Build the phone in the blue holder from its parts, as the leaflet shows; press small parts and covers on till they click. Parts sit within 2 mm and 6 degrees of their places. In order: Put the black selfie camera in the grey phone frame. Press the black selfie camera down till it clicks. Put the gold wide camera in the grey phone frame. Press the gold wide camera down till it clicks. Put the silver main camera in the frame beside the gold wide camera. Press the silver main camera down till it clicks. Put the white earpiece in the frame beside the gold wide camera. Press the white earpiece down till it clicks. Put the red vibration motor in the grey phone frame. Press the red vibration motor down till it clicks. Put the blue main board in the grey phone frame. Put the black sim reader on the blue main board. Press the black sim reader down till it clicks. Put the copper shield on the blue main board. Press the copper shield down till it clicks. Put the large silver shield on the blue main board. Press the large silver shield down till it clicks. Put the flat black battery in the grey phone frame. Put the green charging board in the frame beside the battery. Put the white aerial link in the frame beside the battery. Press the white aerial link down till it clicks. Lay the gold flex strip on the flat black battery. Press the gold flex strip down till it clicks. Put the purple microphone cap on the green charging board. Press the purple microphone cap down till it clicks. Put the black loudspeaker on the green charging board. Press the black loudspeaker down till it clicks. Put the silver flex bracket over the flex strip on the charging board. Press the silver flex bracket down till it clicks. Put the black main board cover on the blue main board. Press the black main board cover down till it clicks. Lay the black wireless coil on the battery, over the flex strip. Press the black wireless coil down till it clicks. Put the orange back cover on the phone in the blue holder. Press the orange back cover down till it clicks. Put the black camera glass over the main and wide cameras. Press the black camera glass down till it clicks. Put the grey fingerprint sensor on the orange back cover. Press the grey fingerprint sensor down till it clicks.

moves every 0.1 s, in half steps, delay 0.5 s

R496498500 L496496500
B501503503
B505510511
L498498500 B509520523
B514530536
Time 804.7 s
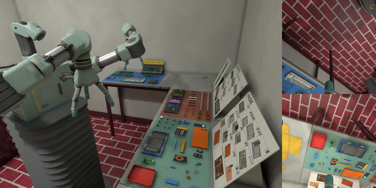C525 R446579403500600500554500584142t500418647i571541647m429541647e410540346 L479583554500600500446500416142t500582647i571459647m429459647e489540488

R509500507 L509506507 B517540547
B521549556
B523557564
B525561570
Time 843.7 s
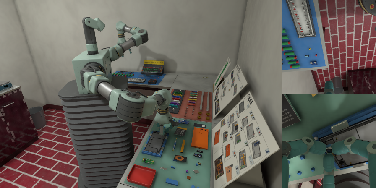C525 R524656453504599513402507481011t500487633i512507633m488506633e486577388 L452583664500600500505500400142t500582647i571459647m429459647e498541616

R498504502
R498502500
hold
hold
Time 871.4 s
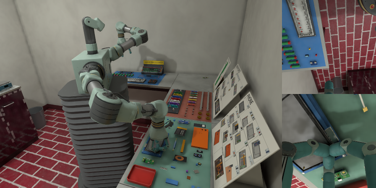C525 R513659421501600500515500401000t500494632i507504632m493504632e467571377 L452583664500600500505500400142t500582647i571459647m429459647e499541616

R496494500
R496486500
R496476500i491495494m510495494
R496468500
R496466500
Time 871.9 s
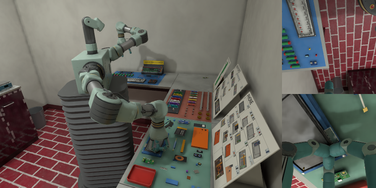C525 R513659421501600500515500401000t500494631i507504632m493504632e467571377 L452583664500600500505500400142t500582647i571459647m429459647e499541616

R498468500
R498478500
hold
Rt500503498i495497497m505498497
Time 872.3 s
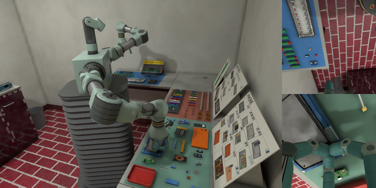C525 R513657421500600500515500401000t500494633i507504633m494503634e466570377 L452583664500600500505500400142t500582647i571459647m429459647e499541616

Rt500502498i496498497
hold
R500498502t500502498m504499497
R507498512t500496499i502501498m498502498
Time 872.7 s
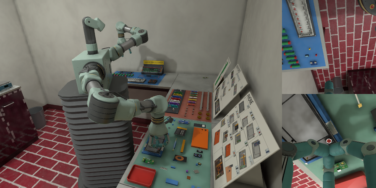C525 R513652421500600500515500401000t500494633i507504633m494503634e464569376 L452583664500600500505500400142t500582647i571459647m429459647e498541616

R518498527500498500500t500484501i512507499m487508499
R535498548t500477500i519511499m480512499
R551498569500496500500t500480500i518510500e590488548
R566498586
R573498597500496500500t500497500
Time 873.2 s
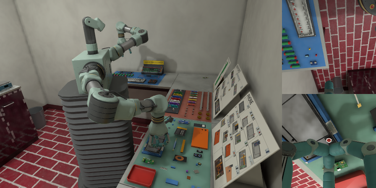C525 R513652421500600500515500401000t500493633i507504633m493504634e464569376 L452583664500600500505500400142t500582647i571459647m429459647e499541616

R577498603500496498500
R578498607500494498500
R578498607
R578498607502494500500
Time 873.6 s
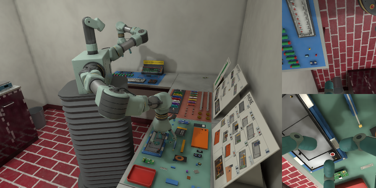C525 R520652429500600500517500401041t500470633i524514632m476514632e473568380 L452583664500600500505500400142t500582647i571459647m429459647e499541616

R578498605
R580498605502494500500
R580498605
R577500603500496498500
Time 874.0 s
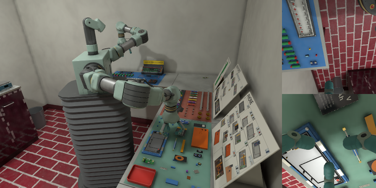C525 R533652447500600500519500402046t500469633i527515632m473516632e491567393 L452583664500600500505500400142t500582647i571459647m429459647e498541616

R571504595
R560508582500496498500
R540518555
R522524531
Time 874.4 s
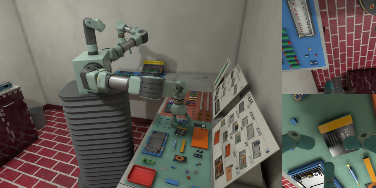C525 R547652465499600500522500402046t500469633i527515632m473516632e506568410 L452583664500600500505500400142t500582647i571459647m429459647e498541616

R507522510
hold
hold
hold
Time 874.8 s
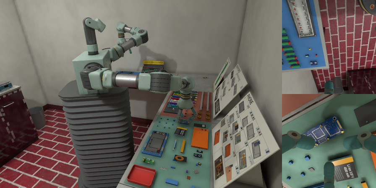C525 R560653481500600500524500403046t500469633i527515632m473516632e516570428 L452583664500600500505500400142t500582647i571459647m429459647e498541616

hold
R500506496
R500514494
R500520494
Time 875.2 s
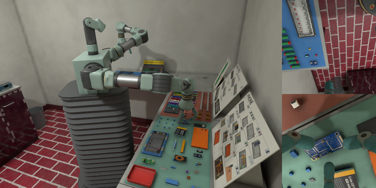C525 R562657483500600500524500403046t500469633i527515632m473516632e518573434 L452583664500600500505500400142t500582647i571459647m429459647e498541616

R498518494
R498512496
R498508496
hold
hold
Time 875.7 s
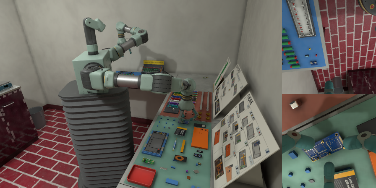C525 R562658483500600500525500403046t500469633i527515632m473516632e518574434 L452583664500600500505500400142t500582647i571459647m429459647e498541616

hold
Rt500503499i497498500m503498500
Ri496498500m504497500
Rt500503500
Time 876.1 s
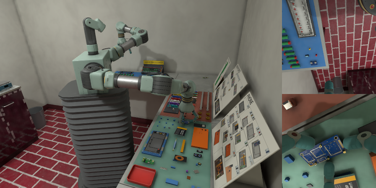C525 R562661483500600500524500403046t500469633i527515632m473516632e518576434 L452583664500600500505500400142t500582647i571459647m429459647e498541616

Rt500502500i499500500m501500500
Rt500502500i499500500m501500500
Rt500501500
Ri498499500m502499500
R498496498m502498499
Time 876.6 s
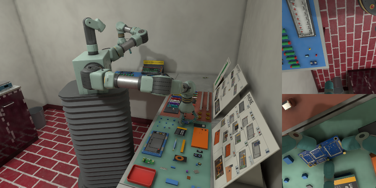C525 R562661483500600500525500403041t500471632i525514632m476514632e518576434 L452583664500600500505500400142t500582647i571459647m429459647e498541616

Rt500501499
R498492498
R498490498
R498488498
R498490498
R498492498
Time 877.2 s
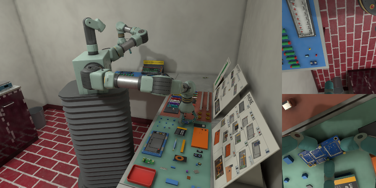C525 R562661483500600500525500403038t500473633i523513632m477514633e518576434 L452583664500600500505500400142t500582647i571459647m429459647e498541616

hold
hold
hold
R496482496
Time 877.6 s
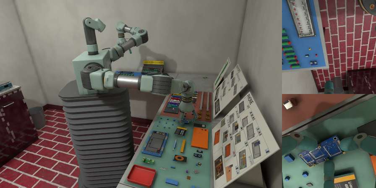C525 R562660483500600500525500403038t500472632i523513632m477514632e518575434 L452583664500600500505500400142t500582647i571459647m429459647e498541616

R489466493
R468456474502502500500
R442460452504504500500
R417474428506506498500
R400486415508506497500
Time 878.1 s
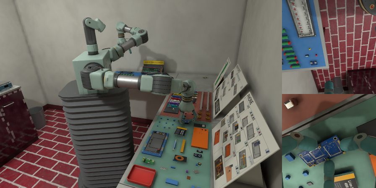C525 R562659483500600500525500403038t500472632i523513632m477514632e518575433 L452583664500600500505500400142t500582647i571459647m429459647e498541616

R391494409508506497500
R387498410508506497500
R389498410508506497500
R390500412508506499500
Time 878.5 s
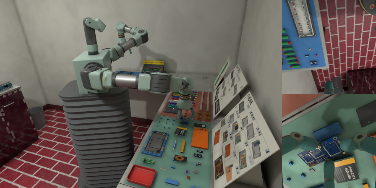C525 R556653478501600501523501403038t500472632i523513632m477514632e516570427 L452583664500600500505500400142t500582647i571459647m429459647e498541616

R398500415506504500500
R409504426506504500500
R434514446
R460524471
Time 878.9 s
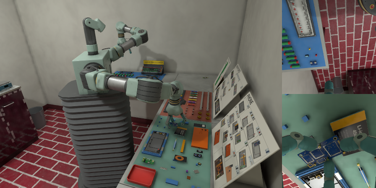C525 R538652463503600506520505402038t500472632i523513632m477514632e504569406 L452583664500600500505500400142t500582647i571459647m429459647e498541616

R483520487
hold
hold
R498498500
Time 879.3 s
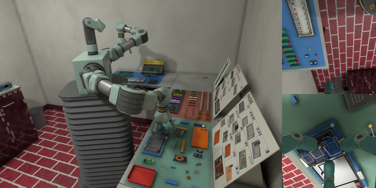C525 R521653450504599510517509402038t500472632i523513632m477514632e487570389 L452583664500600500505500400142t500582647i571459647m429459647e498541616

R498498500
hold
R500502500
R500506502498500500500
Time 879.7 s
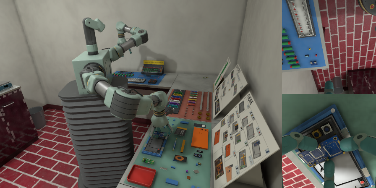C525 R518656447504599510517509402038t500472632i523513632m477514632e482572385 L452583664500600500505500400142t500582647i571459647m429459647e498541616

R500508502
R498506500
hold
hold
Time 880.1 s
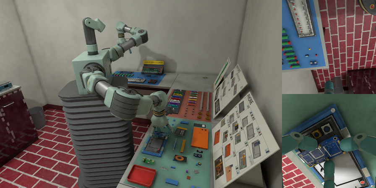C525 R518656447504599510517509402038t500472632i523513632m477514632e482572385 L452583664500600500505500400142t500582647i571459647m429459647e498541616

R498498500
hold
hold
hold
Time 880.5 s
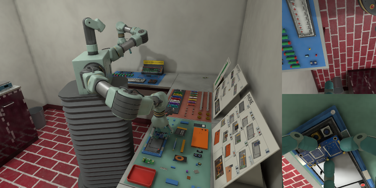C525 R518658447504600509517508402038t500472632i523513632m477514632e483573386 L452583664500600500505500400142t500582647i571459647m429459647e498541616

R498500500
R498502500500500498500
hold
Rt500501500i500499499m501498499
Ri500499500m500499500
Rt500499500i501501500m499500500
Rt500498500i502502500m498501500
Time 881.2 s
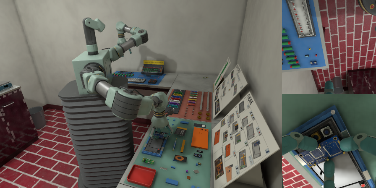C525 R518658447504600509517508402038t500472632i523513632m477514632e483573386 L452583664500600500505500400142t500582647i571459647m429459647e498541616

Rt500496500i503502500m497502500
Rt500497500
hold
hold
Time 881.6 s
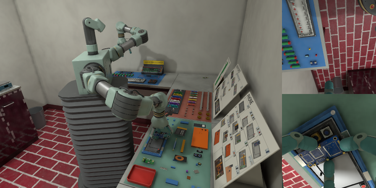C525 R518658447505599509517508402038t500472633i523513632m477513632e483573386 L452583664500600500505500400142t500582647i571459647m429459647e498541616

Rm499501500
hold
Ri501501500m499501500
Rm499500500
hold
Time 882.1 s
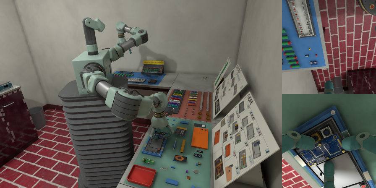C525 R518658447505599509517508402045t500469632i526515632m474515632e483573386 L452583664500600500505500400142t500582647i571459647m429459647e498541616

hold
R500484498t500507500i493496500m507496500
R505472492500502500500t500511500i490494500m510494500
R522462470502518502500t500510500i490494500m510494500
R540466447502538504500t500501499i499499499m501499499
R561478424500560504500t500503498i497498497m503498497
R574490409500576506500t500502500i498499500m502499500
R581496402498586506500
R583498398498592506500t500499501i500500501m500500501e509502507
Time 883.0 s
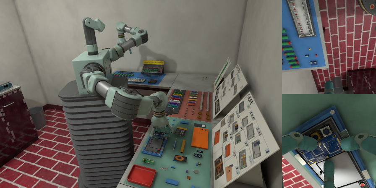C525 R519657447505599509517508402035t500475633i522513633m478513633e482572386 L452583664500600500505500400142t500582647i571459647m429459647e498541616

R583496400496596506500t500503499i496498498m504498498e523498516
R583498400497596508500t500501500i499499500m501499500
R583498402495592508500t500503499i496497498m504498498
R581498402494586506500t500499501i501501501m499501501
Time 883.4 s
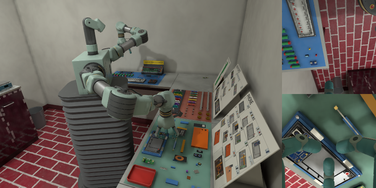C525 R528653436505600508488509401024t500480631i517510631m483510631e479571383 L452583664500600500505500400142t500582647i571459647m429459647e498541616

R574500411494576506500t500500501m499501501
R565504421494564504500
R544514445496540502500
R526522468496520500500i501500501
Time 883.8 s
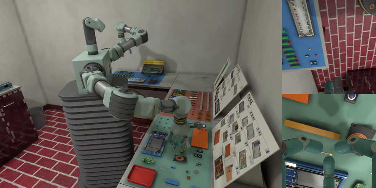C525 R542653419504600505437506423019t500482632i514509631m485508631e481571385 L452583664500600500505500400142t500582647i571459647m429459647e498541616

R509518487
R502510496
hold
hold
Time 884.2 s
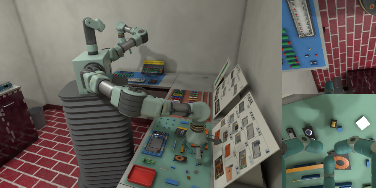C525 R556653403500600502408501460020t500482633i515509632m485509632e489573391 L452583664500600500505500400142t500582647i571459647m429459647e498541616

hold
R496508500
R496520502
R496526502
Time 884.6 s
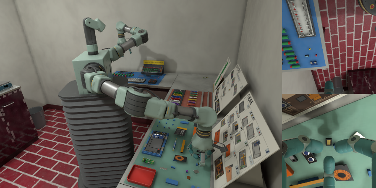C525 R559657399500600500405500468020t500482633i516509633m485509632e492575393 L452583664500600500505500400142t500582647i571459647m429459647e498541616

R498524502
R498516500
R498512502
R498506502
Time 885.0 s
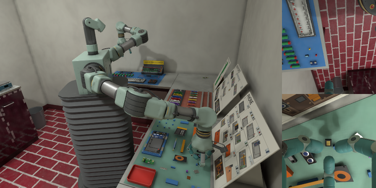C525 R559657398500600500405500468020t500482633i516509633m485509632e492575393 L452583664500600500505500400142t500582647i571459647m429459647e498541616

hold
hold
hold
hold
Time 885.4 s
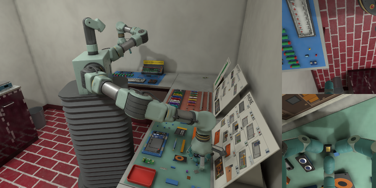C525 R559662399500600500405500468020t500482633i516509633m485509632e493578394 L452583664500600500505500400142t500582647i571459647m429459647e498541616

hold
hold
R496496502
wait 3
Rt500504500i496498500m503498501
Rt500505500m504498501
Rt500505500i495497500m504498500
Rt500505500i495497500m505497500
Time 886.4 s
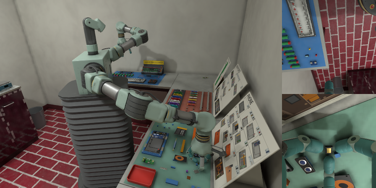C525 R559663399500600500405500468020t500482633i516509633m485509632e493579394 L452583664500600500505500400142t500582647i571459647m429459647e498541616

Rt500504500i495497500m505497500
Rt500500499i499499499m501499499
Rt500501498i498498497m502499497
R498498500m502499497
hold
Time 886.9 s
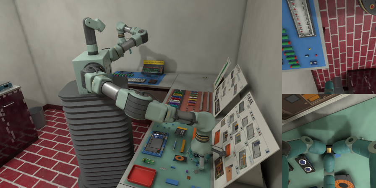C525 R559663399500600500405500468012t500486633i512507633m488507633e493579394 L452583664500600500505500400142t500582647i571459647m429459647e498541616

R498492500
R498490500
R498488500
R498488500
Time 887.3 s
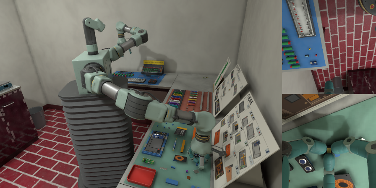C525 R559662399500600500405500468010t500487633i511506633m489506633e493579394 L452583664500600500505500400142t500582647i571459647m429459647e498541616

hold
hold
hold
R496482500
